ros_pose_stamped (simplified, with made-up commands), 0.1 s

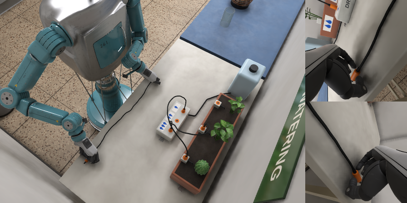R 383 -477 840, 3 -46 -89, 100 7 0, 14, tips 17 27 106, 17 67 108, 6 43 74. L 345 94 840, -3 45 -89, -100 -7 0, 14, tips 18 -27 107, 17 -67 108, 6 -44 74. Base. Camera 773 -510 1914, -28 39 -88, 79 61 2
right_pose: {position: {x: 0.3826, y: -0.4768, z: 0.8395}, orientation: {x: 0.663, y: 0.710, z: -0.161, w: 0.172}}
right_gripper: {position: 0.0136}
right_thumb: {thumb_x: 0.0170, thumb_y: 0.0265, thumb_z: 0.1061}
right_index: {index_x: 0.0173, index_y: 0.0670, index_z: 0.1077}
right_middle: {middle_x: 0.0060, middle_y: 0.0432, middle_z: 0.0743}
left_pose: {position: {x: 0.3453, y: 0.0937, z: 0.8399}, orientation: {x: -0.711, y: 0.664, z: 0.167, w: 0.159}}
left_gripper: {position: 0.0138}
left_thumb: {thumb_x: 0.0176, thumb_y: -0.0266, thumb_z: 0.1066}
left_index: {index_x: 0.0175, index_y: -0.0670, index_z: 0.1077}
left_middle: {middle_x: 0.0064, middle_y: -0.0438, middle_z: 0.0741}
base: {forward: 0.0000, left: 0.0000, turn_left: 0.000}

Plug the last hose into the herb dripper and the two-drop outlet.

right_pose: {position: {x: 0.3825, y: -0.4768, z: 0.8396}, orientation: {x: 0.663, y: 0.710, z: -0.161, w: 0.172}}
right_gripper: {position: 0.0077}
right_thumb: {thumb_x: 0.0180, thumb_y: 0.0310, thumb_z: 0.1061}
right_index: {index_x: 0.0183, index_y: 0.0624, index_z: 0.1077}
right_middle: {middle_x: 0.0059, middle_y: 0.0433, middle_z: 0.0746}
left_pose: {position: {x: 0.3452, y: 0.0938, z: 0.8400}, orientation: {x: -0.711, y: 0.665, z: 0.167, w: 0.158}}
left_gripper: {position: 0.0079}
left_thumb: {thumb_x: 0.0176, thumb_y: -0.0311, thumb_z: 0.1066}
left_index: {index_x: 0.0175, index_y: -0.0625, index_z: 0.1077}
left_middle: {middle_x: 0.0064, middle_y: -0.0438, middle_z: 0.0742}
